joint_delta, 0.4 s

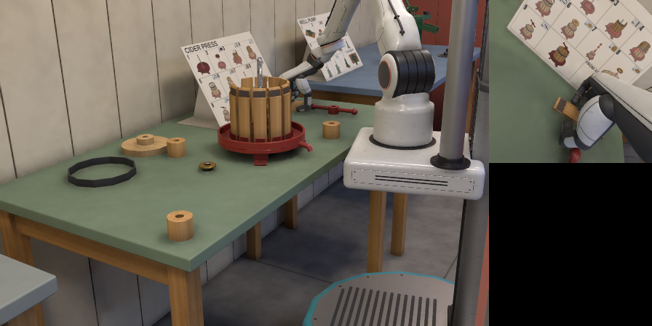R joints 60 36 98 -110 -43 91, 488 -476 757, 3 0 -100, 100 -8 3, 27, tips 24 33 154, 23 100 156, 9 62 105, -15 57 94, -30 55 85. Torso joints 421. Base. Camera -25 1487 1302, 31 -89 -34, -95 -32 -3

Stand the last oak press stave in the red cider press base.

R500502500501501497473t500504501i501494499m500500500r500500500l500500500 B500500500
